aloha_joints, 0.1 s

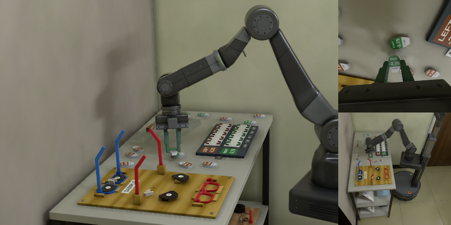R joints -29 40 75 9 66 78, 547 227 47, -9 11 -99, -80 -60 0, 27. Torso joints 453. Base. Camera -450 1749 720, 53 -80 -29, -84 -54 -4
[-0.498, 0.698, 1.308, 0.152, 1.159, 1.357, 0.25, 0.453, 0.000, 0.000, 0.000]

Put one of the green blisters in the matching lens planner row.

[-0.437, 0.631, 1.401, 0.137, 1.174, 1.068, 0.21, 0.453, 0.000, 0.000, 0.000]
